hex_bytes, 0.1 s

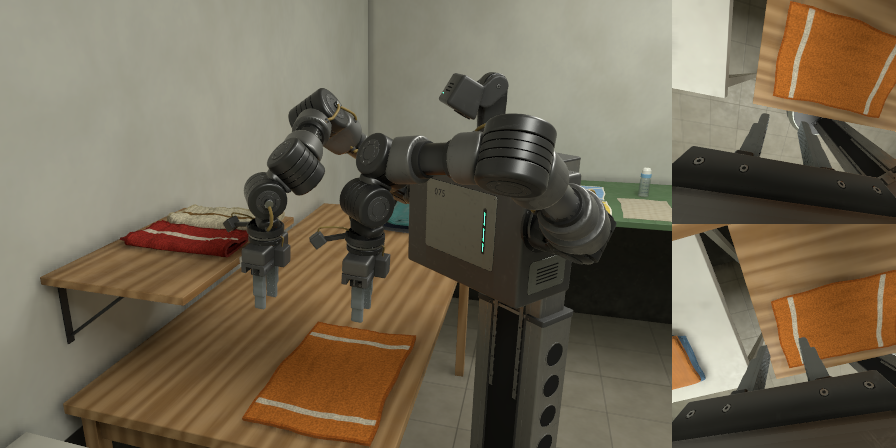R -145 478 1032, -5 100 7, 33 -5 94, 41. L 39 476 967, -4 100 7, 33 -5 94, 41. Base. Camera 765, -1 31 95, 100 2 0

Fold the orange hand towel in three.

80A7F68AE80281D802A037F37F78AC800800800A04800800800
